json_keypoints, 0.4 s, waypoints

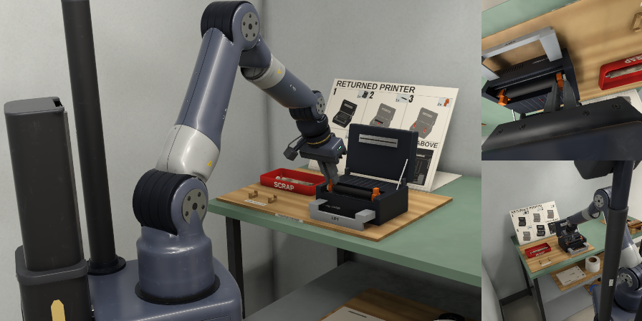R 537 309 97, 37 21 -90, -47 88 1, 9. Base. Camera -187 -1214 608, 29 92 -26, 95 -32 -5
{"arm": {"points": [491.7, 283.8, 205.3, 543.4, 296.2, 96.8, 529.8, 321.6, 97.0]}, "base": [0.0, 0.0, 0.000]}

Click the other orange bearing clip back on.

{"arm": {"points": [490.7, 283.1, 191.0, 540.0, 299.1, 82.4, 530.6, 316.8, 82.6]}, "base": [-0.1, 0.0, 0.000]}
